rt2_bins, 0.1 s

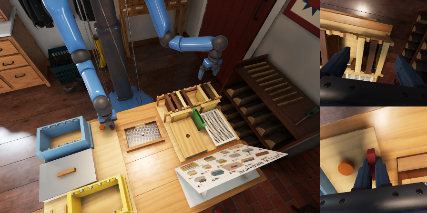R 492 -160 31, 0 0 -100, 6 100 0, 13. L 458 476 205, 0 0 -100, 0 100 0, 94. Base. Camera 1011 -79 921, -51 23 -83, 36 93 4

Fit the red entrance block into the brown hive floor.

0 127 129 136 128 128 128 255 128 128 128 128 128 128 0 128 128 128
